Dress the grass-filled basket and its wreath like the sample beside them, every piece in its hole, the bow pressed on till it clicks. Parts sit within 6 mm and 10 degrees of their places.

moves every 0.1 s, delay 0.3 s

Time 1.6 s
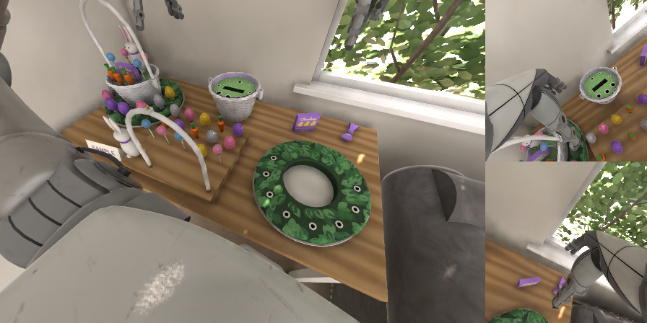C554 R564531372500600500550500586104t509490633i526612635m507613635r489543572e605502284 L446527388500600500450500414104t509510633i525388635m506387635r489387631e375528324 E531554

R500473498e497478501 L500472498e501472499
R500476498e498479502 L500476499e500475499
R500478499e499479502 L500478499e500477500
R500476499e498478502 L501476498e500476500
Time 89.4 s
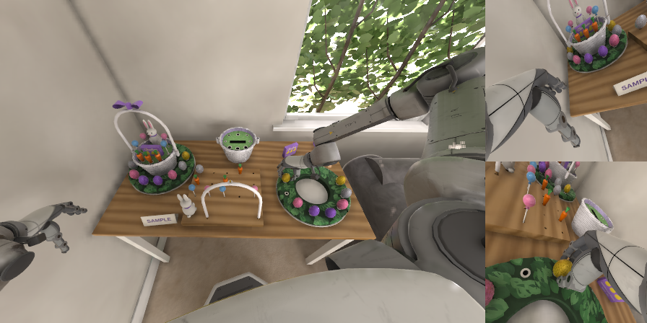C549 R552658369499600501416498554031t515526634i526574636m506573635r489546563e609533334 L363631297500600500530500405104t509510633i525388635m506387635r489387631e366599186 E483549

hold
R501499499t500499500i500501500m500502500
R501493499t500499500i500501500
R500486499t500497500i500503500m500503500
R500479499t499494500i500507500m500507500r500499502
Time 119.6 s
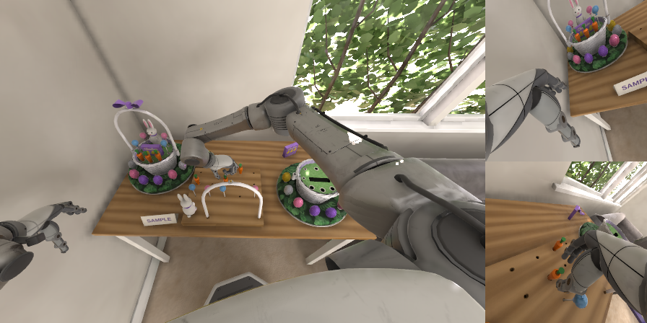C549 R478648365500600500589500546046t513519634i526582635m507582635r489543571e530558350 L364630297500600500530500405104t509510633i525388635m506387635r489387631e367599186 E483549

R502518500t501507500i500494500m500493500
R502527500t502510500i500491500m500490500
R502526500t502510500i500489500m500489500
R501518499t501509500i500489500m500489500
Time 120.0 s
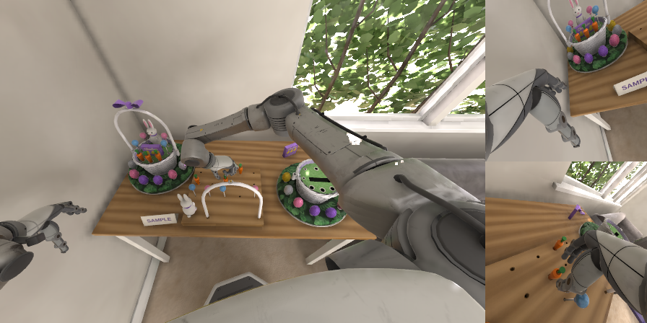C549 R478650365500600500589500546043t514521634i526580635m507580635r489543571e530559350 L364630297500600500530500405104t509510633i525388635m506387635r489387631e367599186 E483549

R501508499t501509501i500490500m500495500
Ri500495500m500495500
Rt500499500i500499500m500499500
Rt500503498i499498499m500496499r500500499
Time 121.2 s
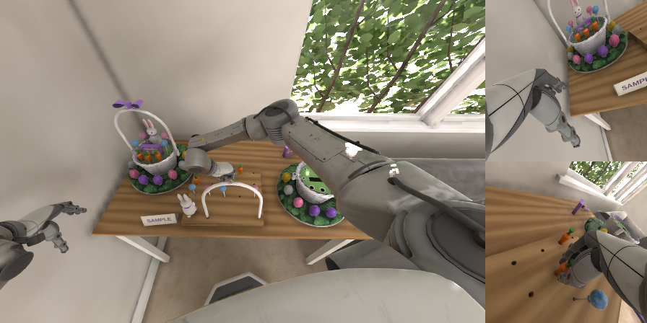C549 R478660365500600500589500546015t516533634i526565636m507565636r490543566e528565348 L364630297500600500530500405104t509510633i525388635m506387635r489387631e367599186 E483549

R505471501500499500500
R512461503
R524455505500499500500t501508498r500501499
R539456507499499500500
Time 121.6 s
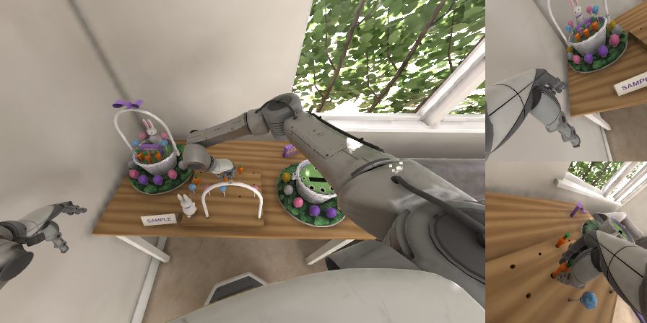C549 R479653365500600500589500546015t516533634i526565636m507564636r489544563e529562349 L364630297500600500530500405104t509510633i525388635m506387635r489387631e367599186 E483549

R552463508499498500500
R559469506499497500500
R563475502500497499500
R565480499500498499500
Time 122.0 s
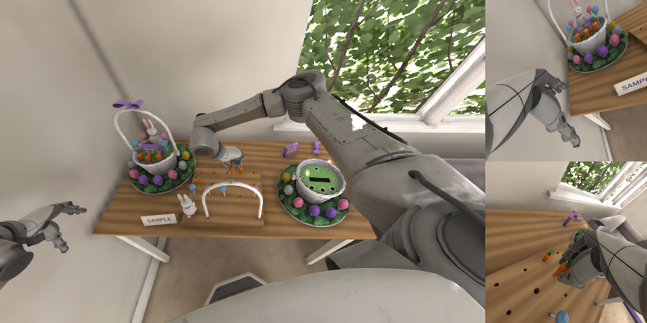C549 R490636368499600500588500548015t516533634i526565636m507564636r489545562e541549353 L364630297500600500530500405104t509510633i525388635m506387635r489387631e367599186 E483549

R566484496500498499500
R566486494499497499500
R566489490499497499500
R566492487499497500500
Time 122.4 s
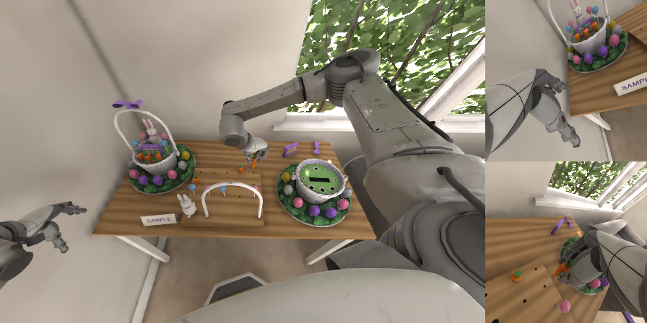C549 R515627369499600501586500551015t516533634i526565636m507564636r489545562e565537353 L363630296500600500530500405104t509510633i525388635m506387635r489387631e366599185 E483549

R566494484500497500500
R565495482500497499500
R564497480500497499500
R563498478
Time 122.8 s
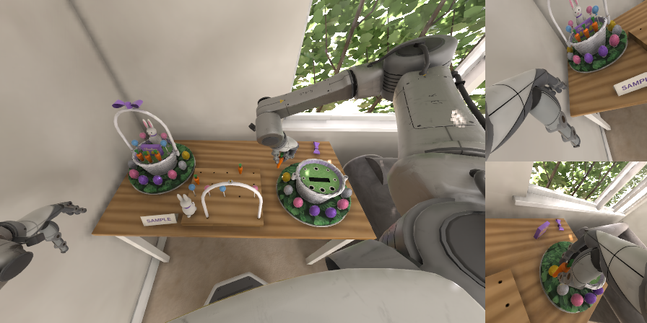C549 R545622364499600500583501556015t516533634i526565636m507564636r489545562e597528342 L363630297500600500530500405104t509510633i525388635m506387635r489387631e366599186 E483549

R561501475500498500500
R560503473500498500500
R555505473500498499500
R547507475
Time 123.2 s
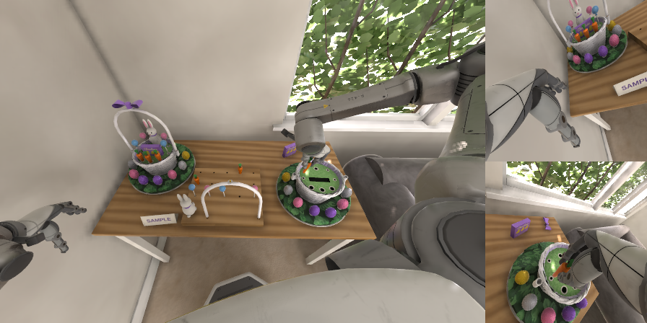C549 R567622357499600500581500558015t516533634i526565636m507564636r489545562e614525329 L363630297500600500530500405104t509510633i525388635m506387635r489387631e366599186 E483549

R536510480499499499500
R525512485
R514511491500500500500
hold
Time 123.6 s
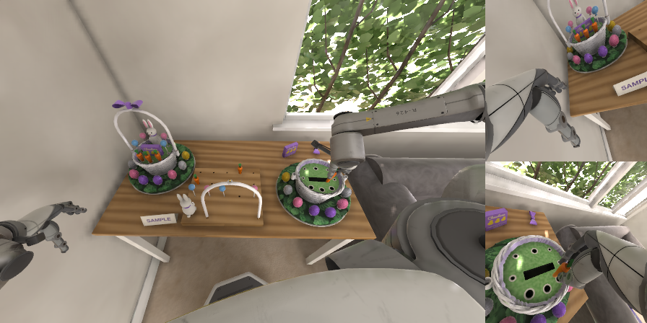C548 R589624347500600500580500560015t516533634i526565636m507564636r489545562e631522309 L363630297500600500530500405104t509510633i525388635m506387635r489387631e366599186 E483549

hold
hold
hold
hold
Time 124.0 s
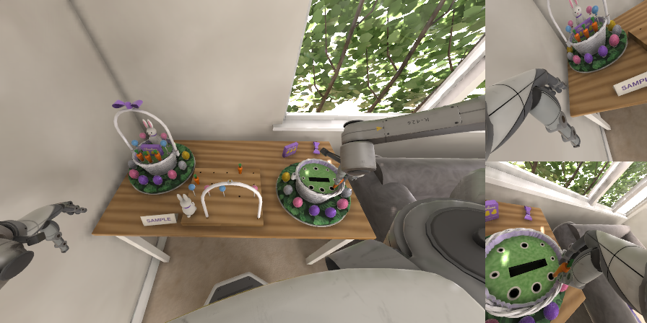C549 R594628344500600500580500561015t516533634i526565636m507564636r489545562e634522303 L363630297500600500530500405104t509510633i525388635m506387635r489387631e366599186 E483549

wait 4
R499499498
hold
hold
hold
R499505499
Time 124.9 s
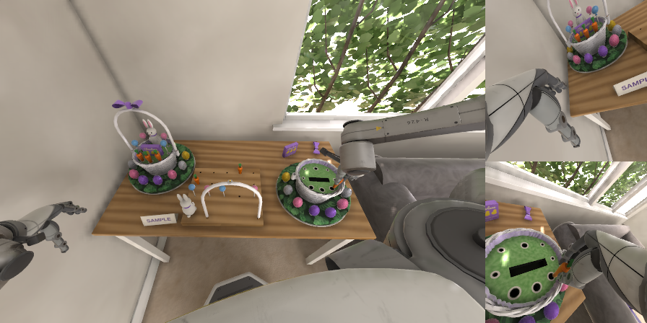C548 R593628344500600500580500560015t516533634i526565636m507564636r489545562e634522303 L363630297500600500530500405104t509510633i525388635m506387635r489387631e366599186 E483549

R497510499500500501500
R497513499
R499513499501500501500e495503511
R501513499
R500511499
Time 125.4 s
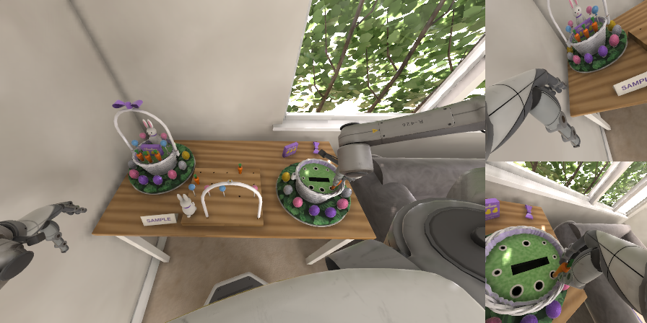C548 R593631344499600500580501560015t516533634i526565636m507564636r489545562e633523305 L363630297500600500530500405104t509510633i525388635m506387635r489387631e366599186 E483549

R500507499
hold
hold
Rt501506498i500497499m499496498
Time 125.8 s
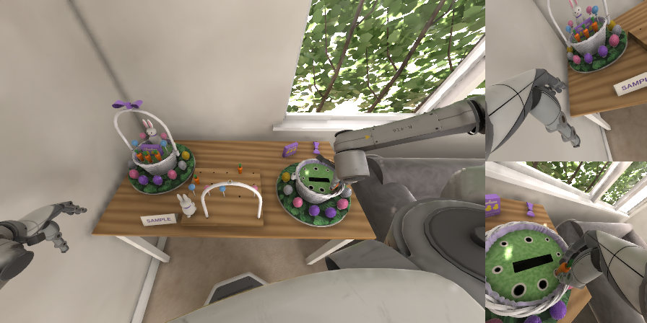C549 R593636344499600501580501560015t516533634i526565636m507564636r489545562e631525309 L363630297500600500530500405104t509510633i525388635m506387635r489387631e366599186 E483549

R500501499t500502500i500499500m500499500
Rt500499500i500501500m500501500
hold
Rt500499500i500501500m500501500
R500498499i500501500m500501500
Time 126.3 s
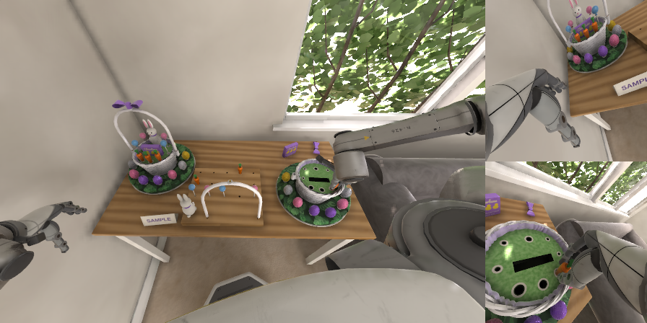C548 R593637344499600501580501560017t515532635i526565636m507565636r489545562e631526310 L363630297500600500530500405104t509510633i525388635m506387635r489387631e366599186 E483549

R500491499t500497500i500503500m500504500
R500483499t499494500i500508500m500508500r500499503
R500475499t499492500i500510500m500511500r500499506
R498472500500499500500t498490500i500511500m500511500r500499506
R484476506500496500500i500509500m500509500r500499505
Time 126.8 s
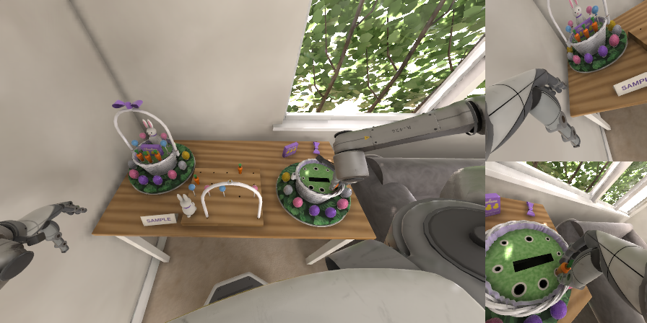C549 R592635344499600501580501560020t515531635i526567636m507567636r489545562e632525309 L363630297500600500530500405104t509510633i525388635m506387635r489387631e366599186 E483549

R467483514500492500500t499496500r500499503
R452491520500488500500t500499500r500500502
R444497522500484500500e468505546
R440501521500481500500r500500501
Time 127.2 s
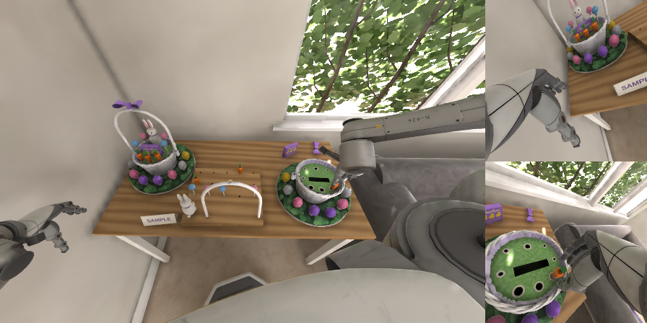C548 R590625345499600501578501562043t514520635i526580636m507580636r490544569e633521304 L363630297500600500530500405104t509510633i525388635m506387635r489387631e366599187 E483549

R440502519500479500500
R440504517500477500500
R440505516500476501500
R439506516501474501500e461506531
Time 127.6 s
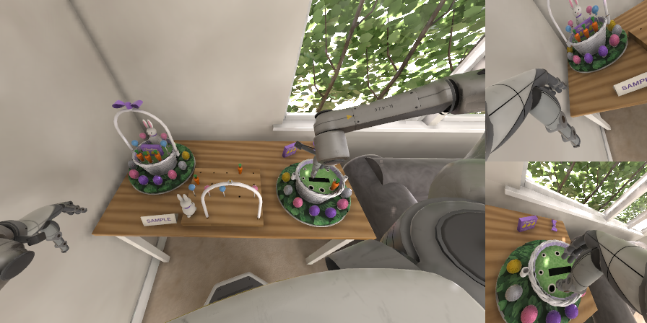C549 R569624353499600500563501577047t513519635i526582636m507582636r490543571e622523321 L363631297500600500530500405104t509510633i525388635m506387635r489387631e366599186 E483549

R439507515501473501500
R439508513500472501500
R439508512500472501500
R440509511501471501500
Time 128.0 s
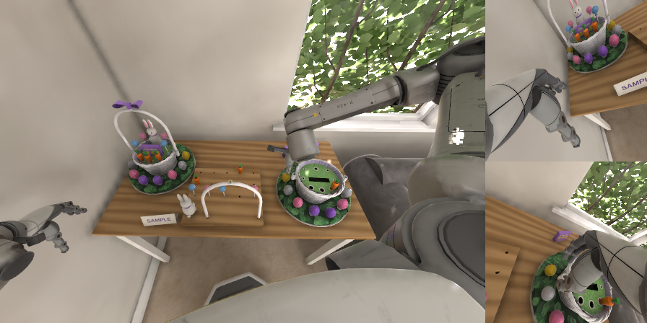C549 R540626361500600500529500596047t513519635i526582636m507582636r490543571e602527338 L363630297500600500530500405104t509510633i525388635m506387635r489387631e366599186 E483549

R440510509501471501500e460506518
R439511508500471501500
R439511507500472501500
R438511505501473501500
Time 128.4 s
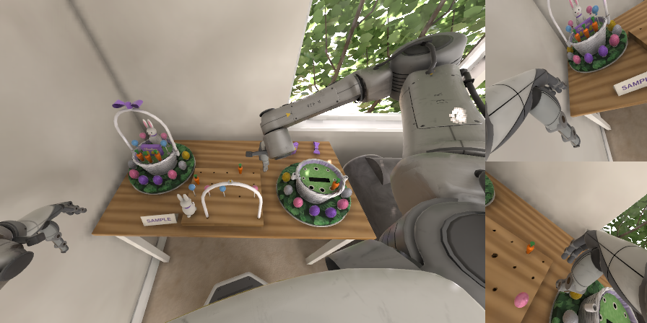C549 R515630366500600499489501599047t513519635i526582636m507582636r490543571e587530347 L363630297500600500530500405104t509510633i525388635m506387635r489387631e366599186 E483549

R439512504501474501500
R439512502500475502500
R440513501500476502500
R441514499500479501500e447507503
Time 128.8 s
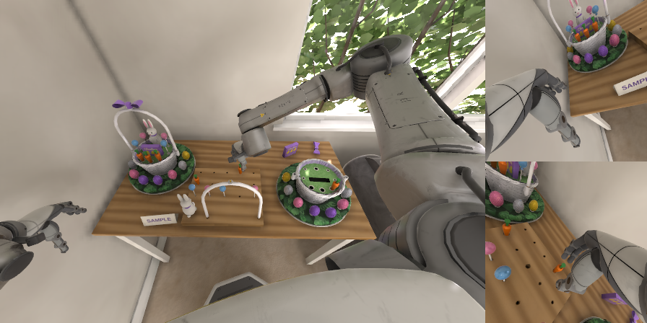C549 R492634368501600499456501590047t513519635i526582636m507582636r490543571e573532351 L363630297500600500530500405104t509510633i525388635m506387635r489387631e366599186 E483549

R442515497501481501500e444508500
R446514495501484501500
R453513494500487502500
R465514494500491502500
